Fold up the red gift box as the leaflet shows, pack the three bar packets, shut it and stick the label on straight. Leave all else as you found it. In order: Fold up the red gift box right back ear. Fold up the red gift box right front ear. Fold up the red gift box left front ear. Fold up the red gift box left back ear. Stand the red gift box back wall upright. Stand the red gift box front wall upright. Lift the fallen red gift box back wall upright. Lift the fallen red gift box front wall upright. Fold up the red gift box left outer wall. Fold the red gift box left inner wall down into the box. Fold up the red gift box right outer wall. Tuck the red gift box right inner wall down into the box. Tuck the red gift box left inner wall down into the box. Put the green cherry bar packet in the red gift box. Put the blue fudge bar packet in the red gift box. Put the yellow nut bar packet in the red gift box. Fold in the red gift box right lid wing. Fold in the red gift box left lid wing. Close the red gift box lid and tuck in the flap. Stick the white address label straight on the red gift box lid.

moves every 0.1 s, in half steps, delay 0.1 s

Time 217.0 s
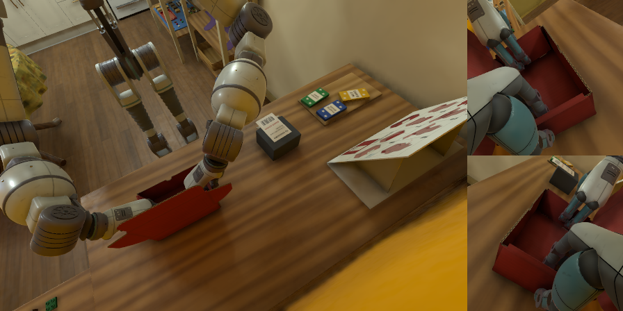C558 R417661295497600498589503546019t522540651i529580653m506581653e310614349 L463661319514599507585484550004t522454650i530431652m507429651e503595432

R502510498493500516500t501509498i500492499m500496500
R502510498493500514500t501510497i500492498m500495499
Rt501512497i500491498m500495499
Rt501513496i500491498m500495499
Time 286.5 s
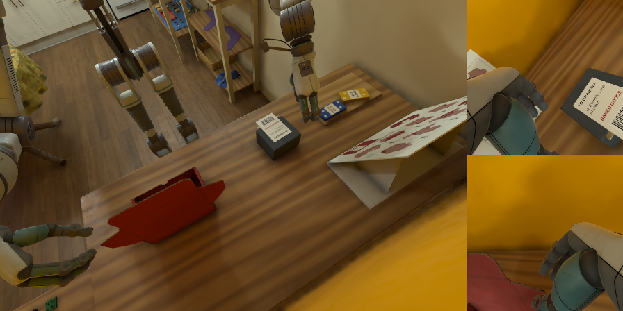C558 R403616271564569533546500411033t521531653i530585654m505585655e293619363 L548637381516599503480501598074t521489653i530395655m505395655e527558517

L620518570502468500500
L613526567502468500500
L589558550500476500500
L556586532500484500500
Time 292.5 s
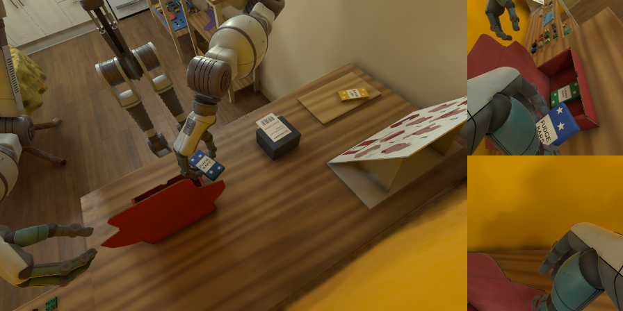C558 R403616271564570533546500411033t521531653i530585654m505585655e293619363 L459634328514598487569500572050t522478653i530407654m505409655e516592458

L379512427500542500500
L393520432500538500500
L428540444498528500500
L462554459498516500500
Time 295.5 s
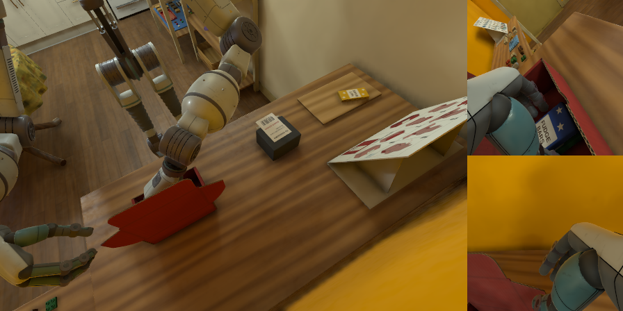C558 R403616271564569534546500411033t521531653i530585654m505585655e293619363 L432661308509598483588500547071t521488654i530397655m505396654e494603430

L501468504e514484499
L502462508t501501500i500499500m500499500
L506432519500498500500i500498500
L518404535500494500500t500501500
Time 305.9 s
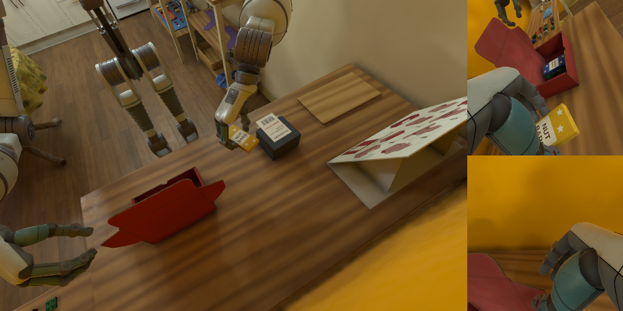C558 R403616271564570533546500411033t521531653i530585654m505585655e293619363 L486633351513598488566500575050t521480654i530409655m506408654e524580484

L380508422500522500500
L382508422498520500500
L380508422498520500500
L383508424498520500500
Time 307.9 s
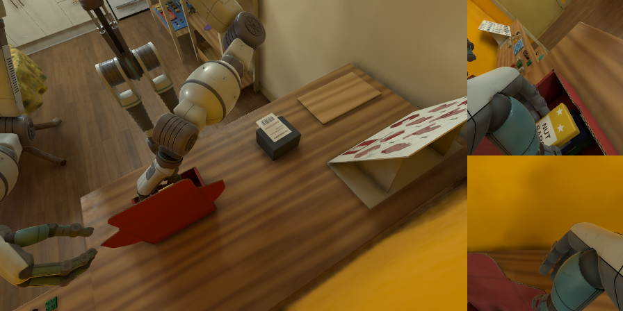C558 R403616271564569534546500411033t521531653i530585654m505585655e293619363 L433652308509598483588500547050t522480653i530409655m506409654e497600429

L502528500t500491499i500506499m500503499
L500516500t500497500i500502500m500501500
Lt500501500i500499500m500499500
hold
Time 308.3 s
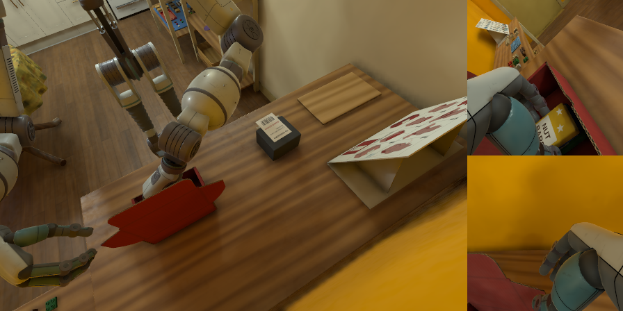C558 R403616271564569533546500411033t521531653i530585654m505585655e293619363 L433658308509598483588500547051t522480653i530409655m506409654e495602430

Li500499500m500499500
Lt500501500i500499500m500498500
Lt500503500i500497500m500497500
Lt500506500i500492500m500492500
Lt500508500i500490500m500490500
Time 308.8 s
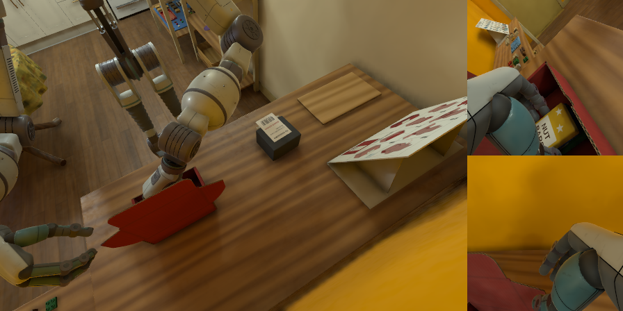C558 R403616271564569534546500411033t521531653i530585654m505585655e293619363 L433658308509598483588500547058t522483653i530406655m506405654e495602430

Lt500504500i500492500
hold
hold
Lt499499500
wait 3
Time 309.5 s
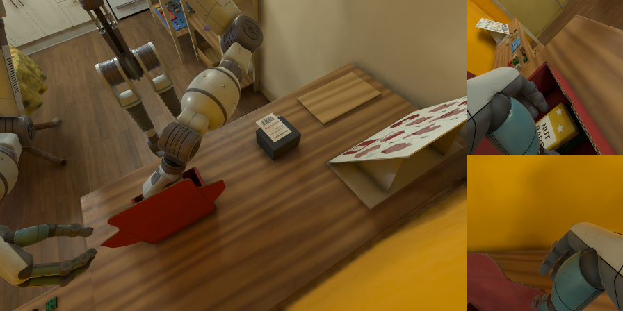C558 R403616271564569533546500411033t521531653i530585654m505585655e293619363 L433658308509598483588500547071t521488653i530396655m506396654e495602430

L498488500
L498476502
L498468502
L497462505502498500500t500498500i500502500m500502500
L490432510500486502500t500495500i500505500m500505500
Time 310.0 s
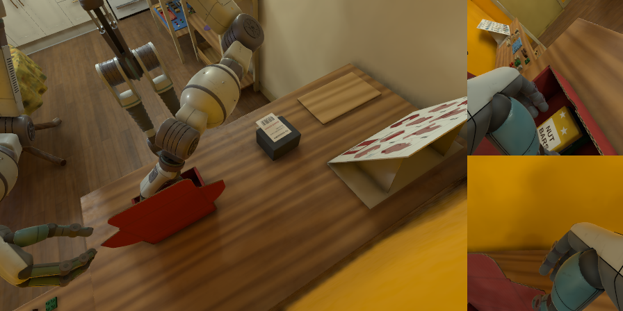C558 R403616271564569533546500411033t521531653i530585654m505585655e293619363 L432654308509598483588500547071t521488653i530396655m506396654e496601430

L483402516500472502500t500492500i500508500m500508500
L479402517499458504500t500490500i500510500m500510500
L479420509499448506500t500489500i500511500m500511500
L482438502499442506500t500490500i500511500m500511500
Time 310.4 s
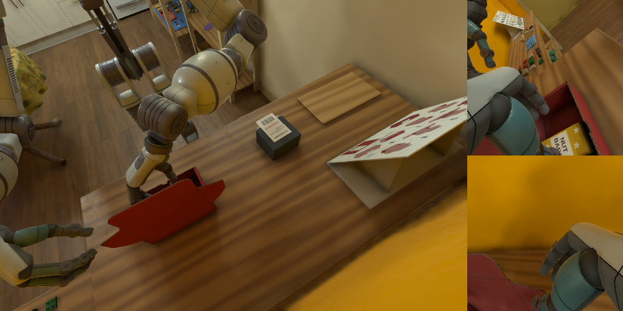C558 R403616271564569533546500411033t521531653i530585654m505585655e293619363 L430637311510598484579502562056t521480653i530404655m506404654e499599431

L483440498499440506500t500492500i500505500m500505500
L485440495497440507500t500497500i500504500m500504500
L487440497497440507500t500501500m500501500
L493434495497442507500t500495499i500506499m500503500
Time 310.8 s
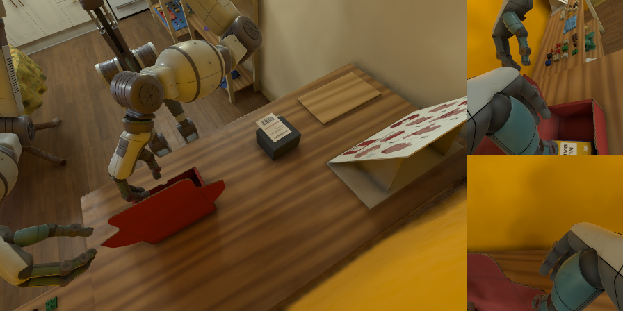C558 R403616271564569534546500411033t521531653i530585654m505585655e293619363 L427625311511599488547505588036t521470653i530414655m506414654e494604431

L499430494497442507500t500499500i500501500m500501500
L512420489497442507500t500499500i500499500
L523412483495440507500m500499500
L544404468492442508500
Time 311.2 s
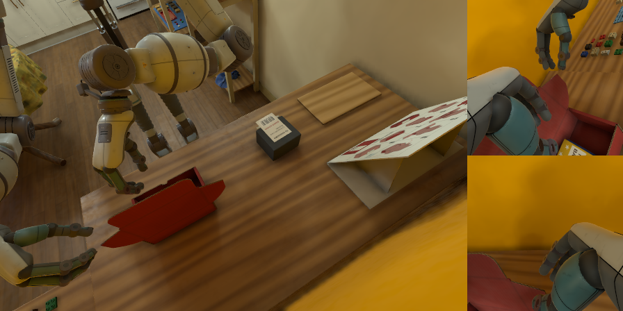C558 R403616271564569533546500411033t521531653i530585654m505585655e293619363 L426611310509599490508509599032t521469653i530417655m506416654e485607425

L557406452489442507500
L565432422489442507500e496450429
L556466403489446505500e498446429
L539490426492464502500e498464453
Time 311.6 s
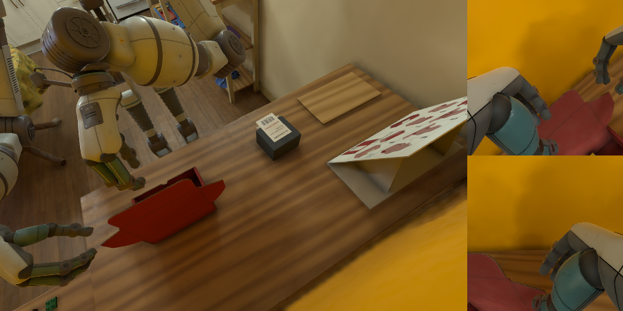C558 R403616271564569533546500411033t521531653i530585654m505585655e293619363 L436593301507599487467515593034t521469653i530416655m506415654e481602413

hold
L501498496
hold
hold
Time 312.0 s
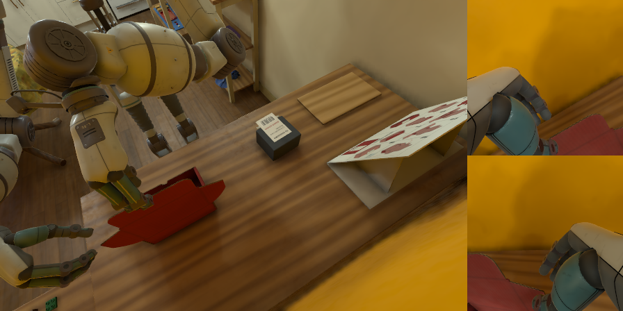C558 R403616271564569534546500411033t521531653i530585654m505585655e293619362 L441592291508599485453517586034t521469653i530415655m506415654e480598406

hold
hold
L500502498
hold
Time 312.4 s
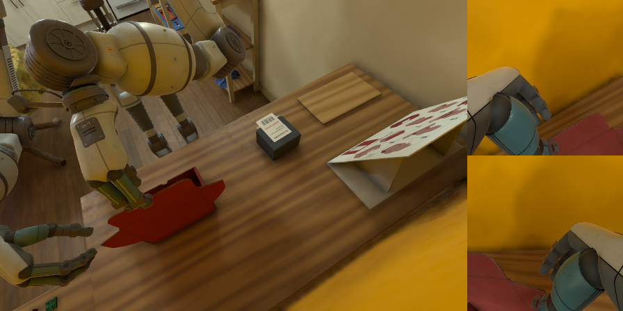C558 R403616271564569534546500411033t521531653i530585654m505585655e293619363 L441592291509598485453517586034t521469653i530415655m506415654e480598406

hold
hold
L500502498
hold
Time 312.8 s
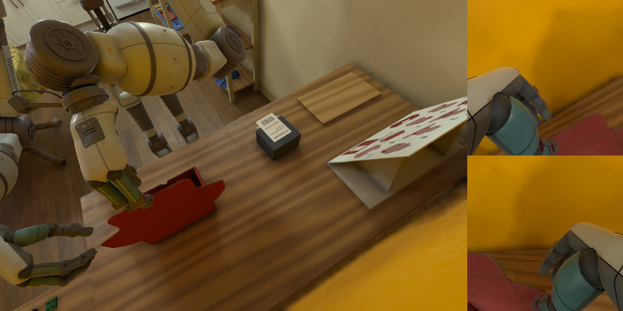C558 R403616271564569533546500411033t521531653i530585654m505585655e293619363 L441592291509598485453517586034t521469653i530415655m506415654e480598406

R506508501 L500508500
R515518505 L500518500
R524530507 L502532500
R526534508 L502536500
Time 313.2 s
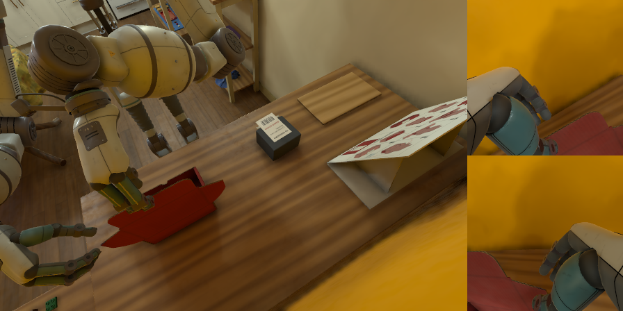C558 R405618272564569534546500411033t521531653i530585654m505585655e294620363 L441594291509598485453517587034t521469653i530415655m506415654e480599407

R526534508500502500500 L504534501
R526532508 L502532500
R522524507 L502528502
R511514504
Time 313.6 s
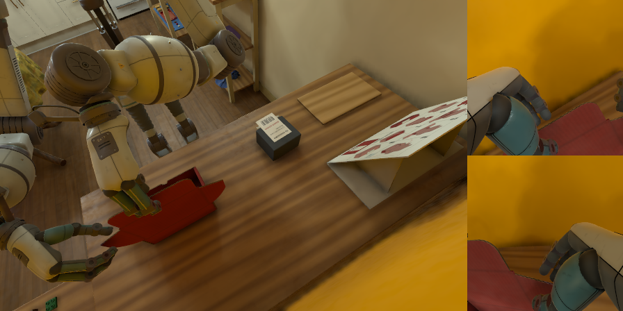C558 R411625273564569533546500411033t521531653i530585654m505585655e297622365 L442601291509598485453517587034t521469653i530415655m506415654e480602410

hold
L500498498
Rt500505500i500497500m500496500 Lt500496500i500504500m500503500
Rt500506500i500496500m500495500 Lt500495500i500505500m500505500
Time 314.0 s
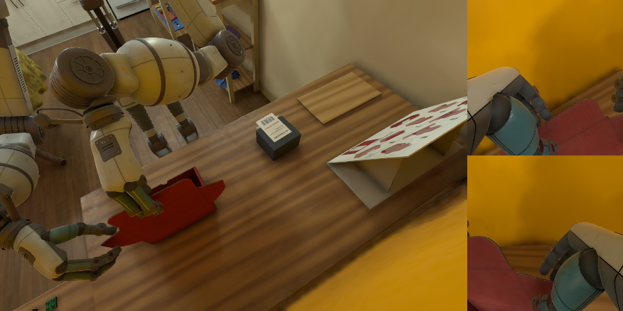C558 R411626274564569533546500411033t521531653i530585654m505585655e298623366 L442602291509598485453517587033t521469653i530416655m506415654e480602411

Rt500506500i500496500m500495500 L500500500t500495500i500505500m500505500
Rt500505500i500496500m500495500 Lt500496500i500505500m500505500
Rt500505500i500496500m500495500 Lt500496500i500505500m500505500
Rt500505500i500496500m500495500 Lt500496500i500505500m500505500
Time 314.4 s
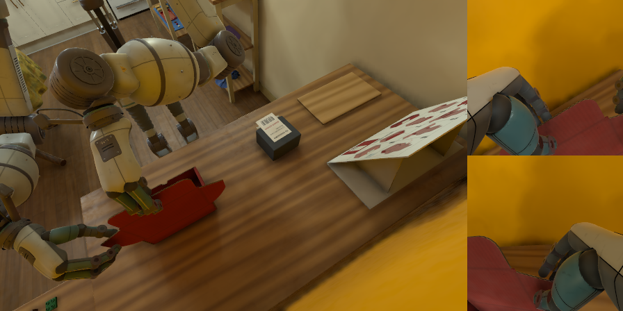C558 R411626274564569533546500411020t522538654i530580654m505578655e298623366 L442602291509598485453517587021t522463653i530422655m506421654e479602411

Rt500505500i500496500m500495500 Lt500496500i500506500m500505500
Rt500505500i500496500m500495500 Lt500496500i500506500m500505500
Rt500505500i500496500m500494500 Lt500496500i500506500m500505500
Rt500505500i500495500m500494500 Lt500495500i500506500m500505500
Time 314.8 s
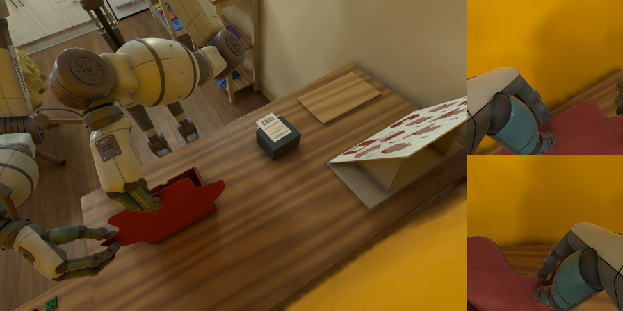C558 R411626273564569533546500411008t522544654i530575654m505572655e298623366 L442602291509598485453517587009t522458653i530429655m506428655e479602411

Rt500500499i500495500m500494500 Lt500495500i500502500m500505500
Ri500495500 Lt500495500m500505500
Ri500495500m500500499 Lt499495500m500504500
Ri500495500 Lt500497499i500505499m500501499
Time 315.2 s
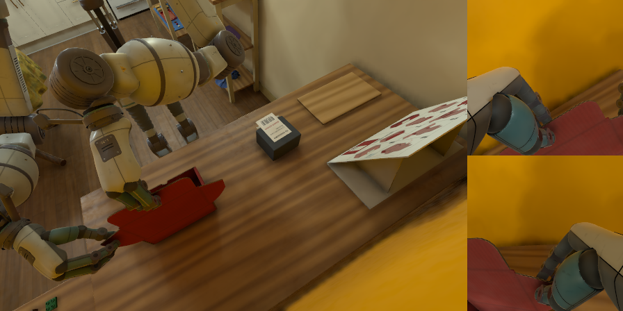C558 R411626274564569533546500411003t522544653i530569655m505566655e298623366 L442602291509598485453517587001t522454654i530432655m506433655e479602411

Rt500504499i500499499m500497499 Lt501491496i500509497m500503497
Rt501510498i500496498m501494499 Lt501485494i499512495m500505496
Rt501516495i499493496m501493497 Lt501484494
Rt501516495
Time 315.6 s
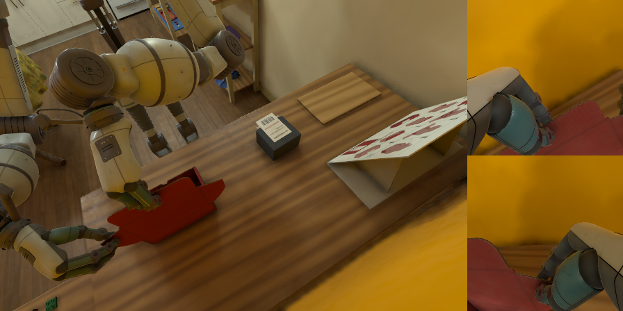C558 R411626274564569533546500411000t522546653i530565654m506566655e298623366 L442602291509598485453517587000t522452653i529434654m506433654e479602411

Rt501516495i500493497m500493497 Lm501505498
L500498502t502485495i500511496
R498498498 L501496504
Rm501492497
hold
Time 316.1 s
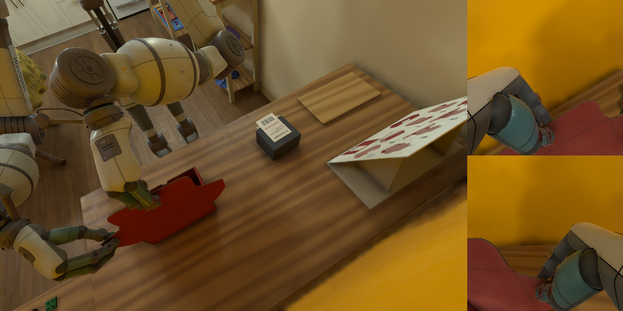C558 R411626274564569533546500411000t522547653i530565653m505566655e298623366 L442602291509598485453517587000t522452653i529434654m506434654e480602411

hold
L496500509488500494500
L490502521475500487500e515520540
L486506530467500483500e516526554
L484506530467500483500e514528554
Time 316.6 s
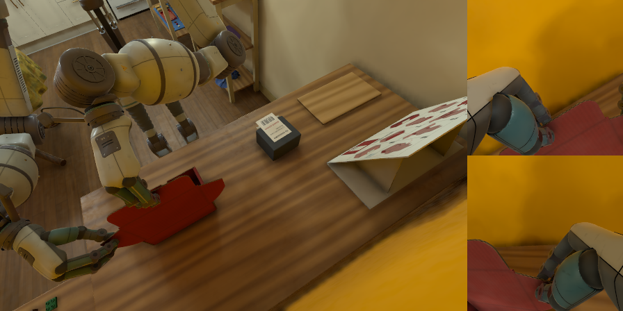C558 R411626273564569533546500411000t522546653i530565653m506565655e298623366 L441602292512597478454526585000t522452653i529434655m506434654e481604415

L484508528467500483500e508528554
Ri499495498m501492495 L486516528467500483500e506530556
L486520528467500483500e504530556
L486526528467500483500e502530557
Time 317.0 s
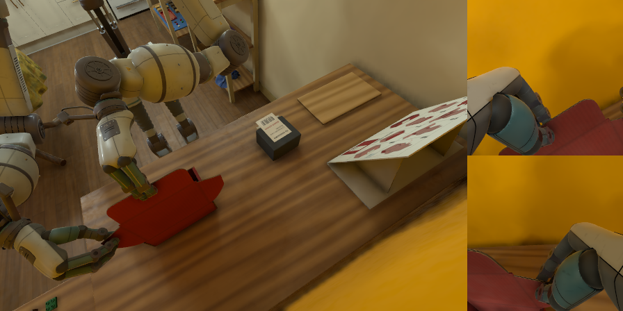C558 R411626274564569533546500411000t522546653i530563653m506566655e298623366 L439603297524587457458549576000t522452653i529433655m506434654e483610425

L486532528470500484500
L489538525472500484500
Ri500497499m500490495 L493546522474500485500
L494552518481500488500t500491497i500511496m500505498
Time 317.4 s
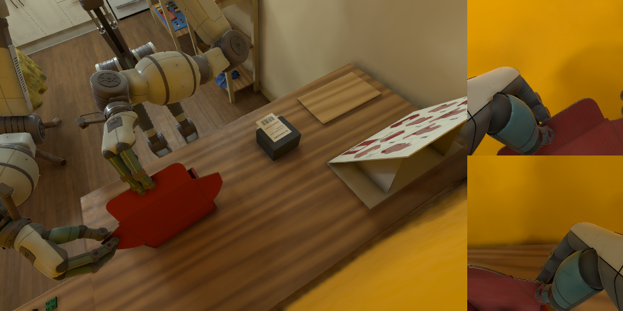C558 R411626274564569533546500411000t521546653i529563653m507567655e298623366 L436606301533572439465569563000t523450652i529432655m506432654e483615436

L496546511493500495500t500498499i500504499m500502499
L499532506505500503500t499500500i499500500m500501500e500504508
L499522504512500506500t499500500i500499500m500499500e500498498
L497520507513500505500t500498500m500501500e498498498
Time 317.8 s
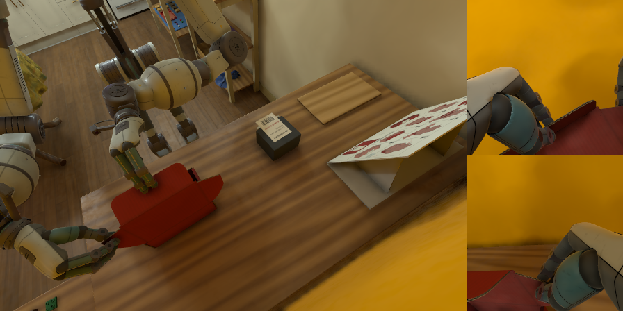C558 R411626274564569533546500411000t522546653i529565653m506566655e298623366 L434612304536566434468575558001t523453653i530431656m506432654e482619442

L496530509509498504500t500498499m500501499e493504506
L494542510t500500499i500500499m500500499
L497552505t500503499i499495499m500496499
L503554497t499506498i499490498m500494498
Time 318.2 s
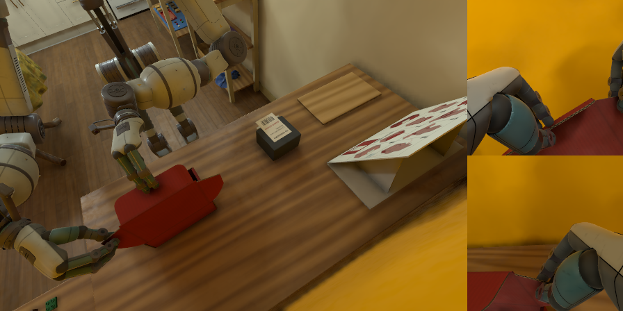C558 R411626274564569533546500411000t521546653i529564653m506566655e298623366 L433616306535570437467572561010t522457654i530428656m506426655e481619442

L508552488t499509498i500487498m500492498
L509546484t499511499i500491500m500493499e500502502
L508530488t500506501i501497501
Lt500500501i500501501
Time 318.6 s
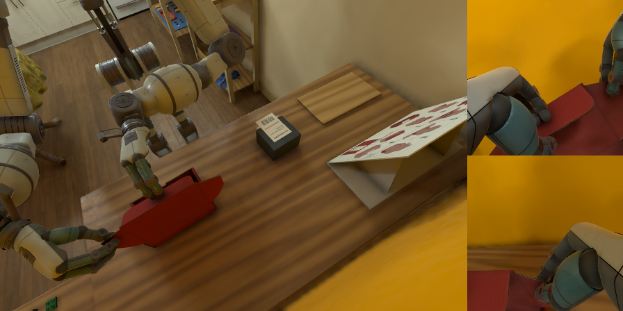C558 R411626273564569533546500411000t522547653i530565653m506566655e298623366 L434625305535570438467571561032t521467652i529415654m506415653e479621444

Li500504500m500502501
hold
Li500504499m500503500
L500504502t500501500i501502499m500500499
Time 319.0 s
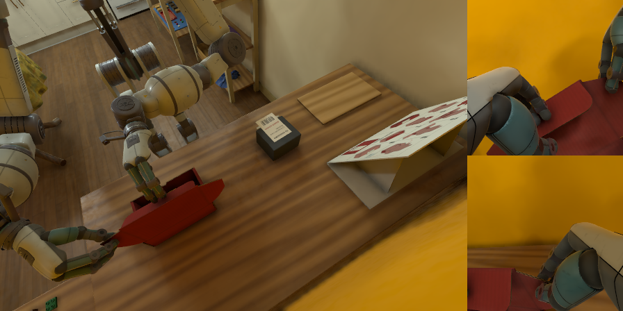C558 R411626273564569533546500411000t522547653i530565653m506565655e298623366 L434626304534570437466571561032t521468653i529415655m506415655e480621444

L493488514504500501500m500499500
L486470528507500503500
L481450535510500506500
L488442539512500508500i500499500m500501500e509492496
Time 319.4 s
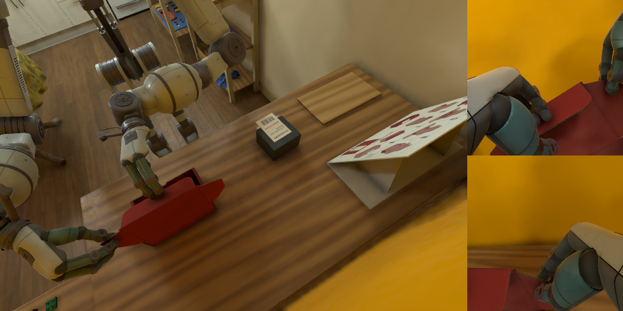C558 R411626273564569533546500411000t522547653i530565653m506565655e298623366 L433623307534571439466570563032t521468653i530417654m506414654e480621444

L517448560510502510500i499498501e536484525
L555462580509504514500e564476566
L595478569510508528500e590460593
L620480541510512543500e607436593
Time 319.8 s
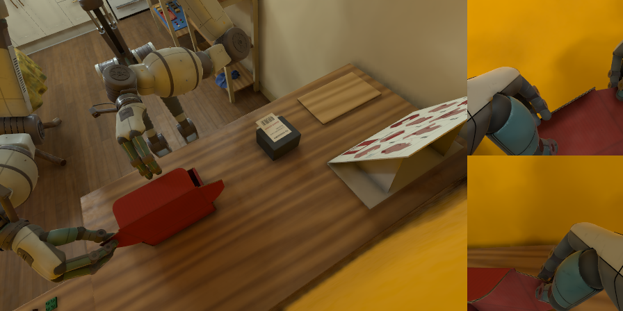C558 R411626273564569533546500411000t522547653i530565653m506565655e298623366 L435613318528578444462563568033t521468653i530415655m506415654e486618450

L633482517511514551500e613416592
L631486510512516555500e608406589
L628486504513516557500e598398583
L623494501513516557500e586398571
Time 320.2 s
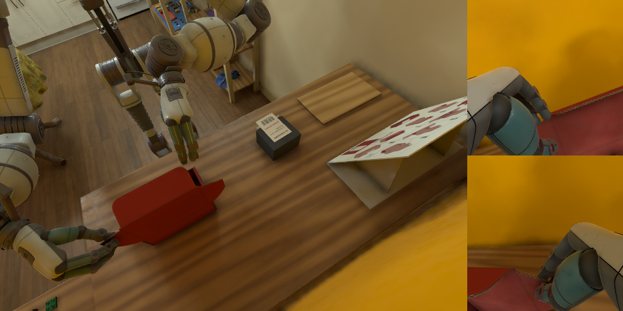C558 R411625273564569533546500411000t522547653i530565654m506565655e298623366 L459610324497586449452543576033t521469653i529415655m506415654e508603468

L610500488513516557500
L592516471513516557500e556414512
L569528450510514555500e538438475
L551536435509512551500e514474452
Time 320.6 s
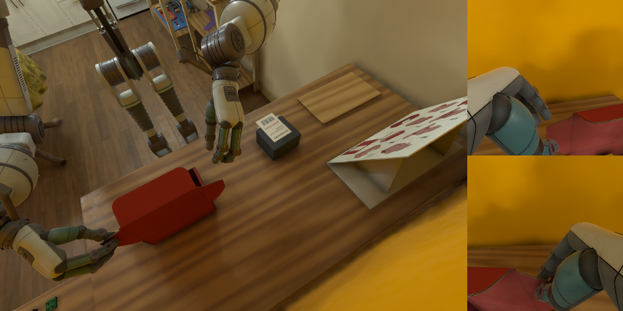C558 R411625274564569533546500411000t522547653i530565654m506565655e298623366 L478610323458581459449516585033t521469653i529415655m506415654e522585477

L529532448508508535500e498504453
L512514473e494508475
hold
L498498500498498500500
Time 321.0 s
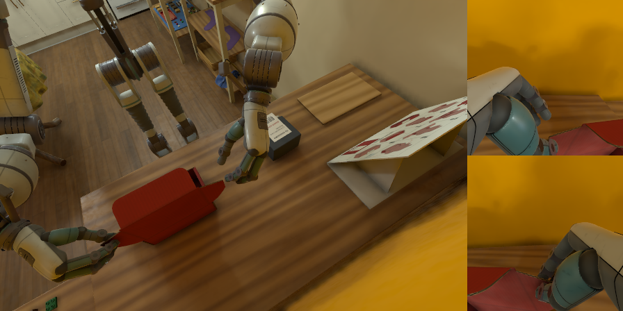C558 R411626273564569533546500411000t522547653i530565654m506565655e298623366 L484615314437570467453499588033t521469653i529415655m506415654e524582469

hold
hold
hold
R500500500
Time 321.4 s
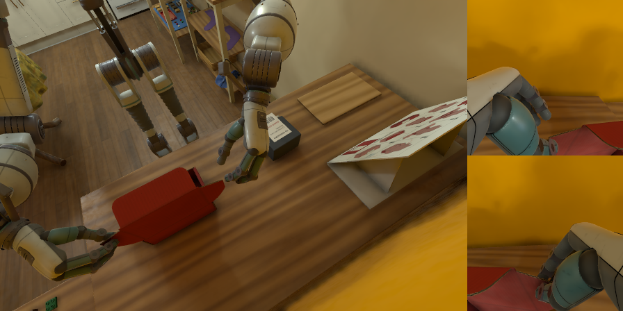C558 R411626273564569533546500411000t522547653i530565654m506565655e298623366 L484615314437570465452500588033t521469653i529415655m506415654e523582470

L498502502
L498504502
hold
hold
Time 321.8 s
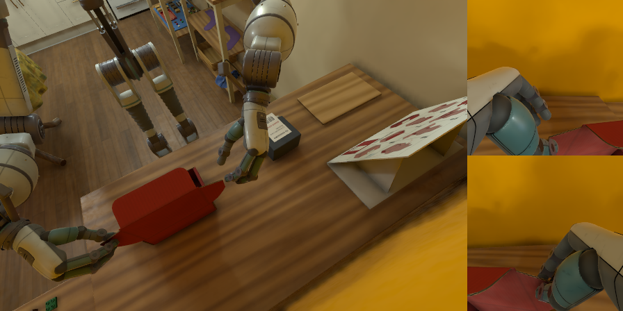C558 R411626273564569533546500411000t522547653i530565654m506565655e298623366 L484615314437570465452500588033t521469653i529415655m506415654e523582470

hold
L490512494
L479524488500498500500
L470532484
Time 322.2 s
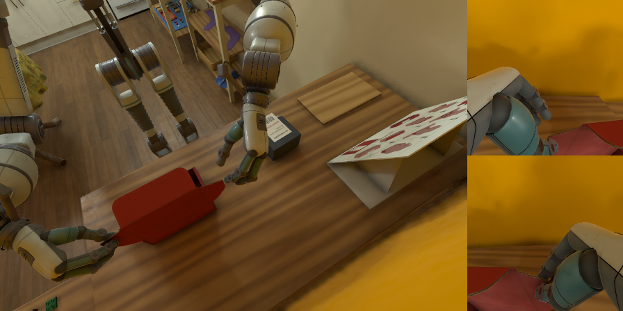C558 R411626273564569533546500411000t522547653i530565654m506565655e298623366 L483617313437570465452500588033t521469653i529415655m506415654e523583469

L472532484500496500500
L472530486
L475530487
L484518491500498500500
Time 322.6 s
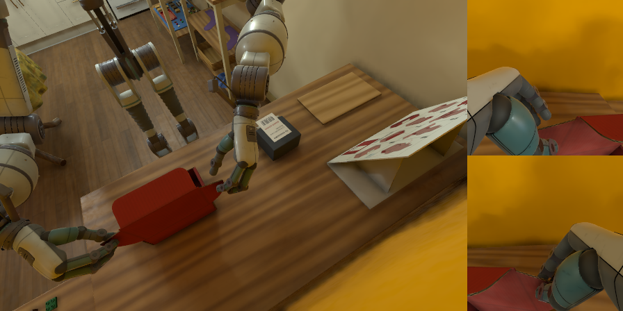C558 R411626273564569533546500411000t522547653i530565654m506565655e298623366 L477623310438570464450500587033t521469653i529415655m506415654e519588466

hold
hold
L500500502t500499500i500503500m500502500
Lt500495500i500507500m500505500
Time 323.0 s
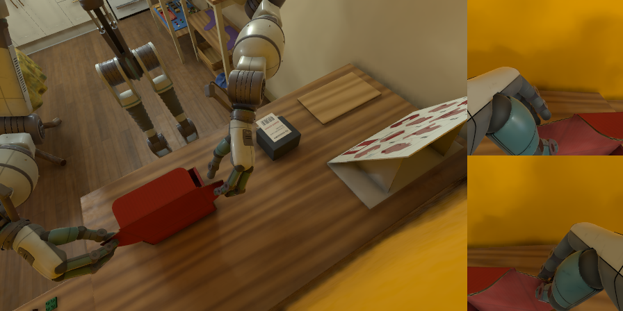C558 R411626273564569533546500411000t522547653i530565654m506565655e298623366 L476625309438570464449500586033t521469653i529415655m506415654e517590465

Lm500505500
Lt500496500i500507499m500505500
Lt500496500i500507499m500505500
Lm500505500
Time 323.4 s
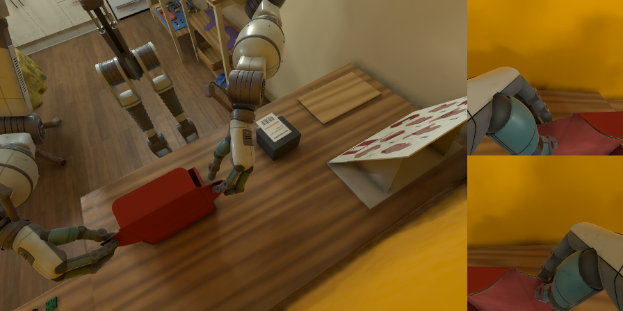C558 R411626273564569533546500411000t522547653i530565654m506565655e298623366 L476625309438570464449500586021t522464653i529424655m506421654e517590465

Lt500496500i500504500m500505500
Lt500496500i500504500m500505500
Lt500496500i500504500m500505500
Lt500496500i500499500m500505500
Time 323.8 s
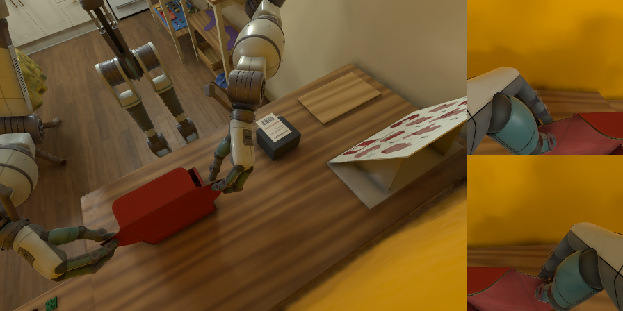C558 R411626273564569533546500411000t522547653i530565654m506565655e298623366 L476625309438570464449500586010t522459653i529429654m506428655e517590465

Lt500496500m500505500
Lt500496500m500505500
Lt500496500m500500499
Lt499496500
